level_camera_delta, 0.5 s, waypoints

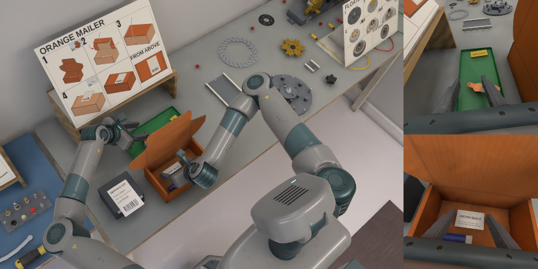R 12 1334 644, -37 81 45, 77 0 64, 84. L -113 1290 780, 51 68 53, 72 0 -70, 56. Base. Camera 1360, 8 86 51, 100 -9 0

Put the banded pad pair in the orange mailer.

R501345474500500500500 L500500500 B500500500
